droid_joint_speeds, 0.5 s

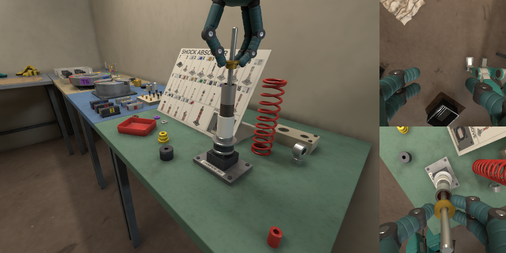R joints 98 102 -80 118 -73 87 -25, 368 -381 254, -1 0 -100, -48 -88 1, 20, tips 0 -19 145, 12 18 146, -12 20 146. L joints 69 119 -50 114 -64 90 -71, 317 464 307, 0 0 -100, 0 -100 0, 60, tips 0 39 145, 12 -38 146, -12 -38 146. Torso joints 471. Base. Head -46 25. Camera 172 -66 275, 63 -65 -42, -72 -70 0

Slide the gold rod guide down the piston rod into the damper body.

[-0.12, -0.01, -0.05, 0.04, -0.10, -0.16, 0.01, 0.96, 0.000, 0.000, 0.000, 0.000, 0.000, 0.000, 0.000, 0.000, 0.000, 0.00, 0.00, 0.00, 0.00, 0.00, 0.00, 0.00, 0.52, 0.000, 0.000, 0.000, 0.000, 0.000, 0.000, 0.000, 0.000, 0.000, 0.000, 0.000, 0.000, 0.000, 0.00, 0.00]
